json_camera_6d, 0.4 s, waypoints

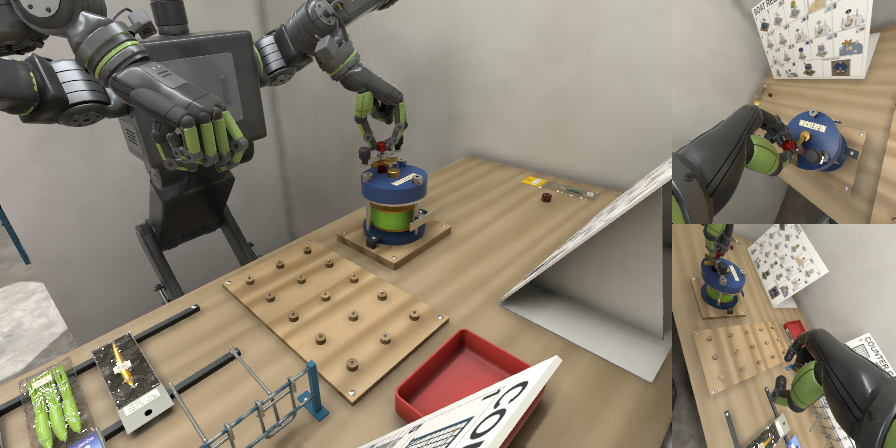R -162 -62 487, 6 86 50, 99 2 -17, 13, tips 18 27 106, 18 67 108, 6 43 74, -10 40 66, -22 39 60. L 81 -146 698, 7 87 49, -100 7 1, 10, tips 15 -34 123, 24 -60 124, 7 -59 124, -10 -43 56, -22 -42 51. Base. Camera 408, -7 -87 -49
{"right": {"position": [-0.162, -0.062, 0.487], "rotation": [0.153, -0.502, 0.851, 0.986, 0.022, -0.165], "gripper": 0.013, "thumb": [0.018, 0.027, 0.106], "index": [0.018, 0.067, 0.108], "middle": [0.006, 0.043, 0.074], "ring": [-0.010, 0.040, 0.066], "little": [-0.022, 0.039, 0.060]}, "left": {"position": [0.081, -0.146, 0.698], "rotation": [0.031, 0.490, -0.871, -0.997, 0.074, 0.006], "gripper": 0.010, "thumb": [0.015, -0.034, 0.123], "index": [0.024, -0.060, 0.124], "middle": [0.007, -0.059, 0.124], "ring": [-0.010, -0.043, 0.056], "little": [-0.022, -0.042, 0.051]}, "base": [0.000, 0.000, 0.000]}

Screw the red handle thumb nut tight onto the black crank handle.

{"right": {"position": [-0.161, -0.063, 0.487], "rotation": [0.153, -0.502, 0.851, 0.986, 0.021, -0.165], "gripper": 0.014, "thumb": [0.018, 0.026, 0.106], "index": [0.017, 0.068, 0.108], "middle": [0.006, 0.044, 0.074], "ring": [-0.010, 0.040, 0.066], "little": [-0.021, 0.039, 0.059]}, "left": {"position": [0.079, -0.145, 0.696], "rotation": [0.030, 0.491, -0.871, -0.997, 0.073, 0.006], "gripper": 0.000, "thumb": [0.020, -0.055, 0.115], "index": [0.021, -0.047, 0.119], "middle": [0.006, -0.051, 0.121], "ring": [-0.011, -0.043, 0.056], "little": [-0.021, -0.041, 0.052]}, "base": [0.000, 0.000, 0.000]}
